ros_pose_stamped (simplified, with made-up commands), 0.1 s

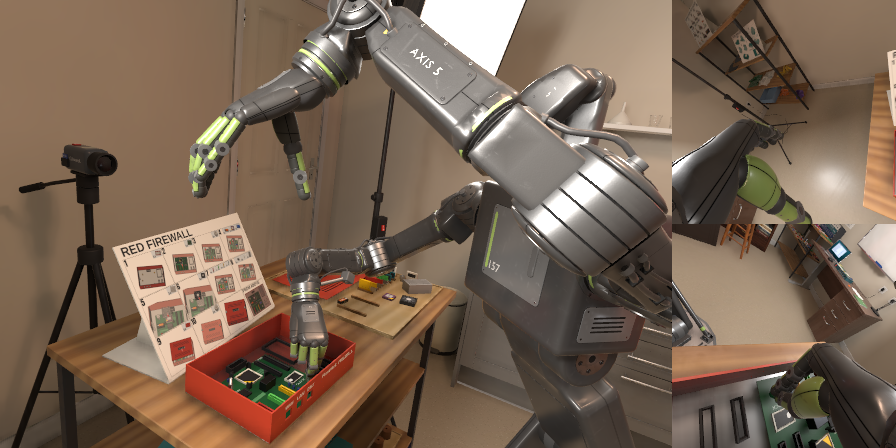R 419 -143 50, 0 -1 -100, -3 100 -1, 0, tips 13 43 124, 23 47 124, 6 52 125, -10 41 61, -22 40 55. L 578 120 478, 0 0 -100, -100 0 0, 96, tips 15 12 123, 21 -106 124, 4 -106 125, -13 -107 122, -28 -104 102. Base. Camera 610 605 568, -26 -93 -25, -97 24 11
right_pose: {position: {x: 0.4193, y: -0.1429, z: 0.0502}, orientation: {x: -0.015, y: 1.000, z: -0.004, w: 0.001}}
right_gripper: {position: 0.0000}
right_thumb: {thumb_x: 0.0125, thumb_y: 0.0426, thumb_z: 0.1241}
right_index: {index_x: 0.0230, index_y: 0.0467, index_z: 0.1245}
right_middle: {middle_x: 0.0058, middle_y: 0.0520, middle_z: 0.1252}
right_ring: {ring_x: -0.0101, ring_y: 0.0411, ring_z: 0.0608}
right_little: {little_x: -0.0218, little_y: 0.0396, little_z: 0.0550}
left_pose: {position: {x: 0.5780, y: 0.1198, z: 0.4782}, orientation: {x: -0.707, y: 0.707, z: 0.001, w: 0.000}}
left_gripper: {position: 0.0960}
left_thumb: {thumb_x: 0.0151, thumb_y: 0.0120, thumb_z: 0.1231}
left_index: {index_x: 0.0211, index_y: -0.1056, index_z: 0.1242}
left_middle: {middle_x: 0.0040, middle_y: -0.1062, middle_z: 0.1253}
left_ring: {ring_x: -0.0125, ring_y: -0.1069, ring_z: 0.1215}
left_little: {little_x: -0.0281, little_y: -0.1044, little_z: 0.1022}
base: {forward: 0.0000, left: 0.0000, turn_left: 0.000}

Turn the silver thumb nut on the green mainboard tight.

right_pose: {position: {x: 0.4216, y: -0.1411, z: 0.0484}, orientation: {x: -0.216, y: 0.976, z: 0.000, w: -0.001}}
right_thumb: {thumb_x: 0.0146, thumb_y: 0.0447, thumb_z: 0.1235}
right_index: {index_x: 0.0236, index_y: 0.0490, index_z: 0.1251}
right_middle: {middle_x: 0.0058, middle_y: 0.0529, middle_z: 0.1250}
right_ring: {ring_x: -0.0102, ring_y: 0.0407, ring_z: 0.0619}
right_little: {little_x: -0.0208, little_y: 0.0397, little_z: 0.0568}
left_pose: {position: {x: 0.5785, y: 0.1203, z: 0.4779}, orientation: {x: -0.707, y: 0.707, z: 0.001, w: -0.001}}
base: {forward: 0.0000, left: -0.0001, turn_left: 0.000}
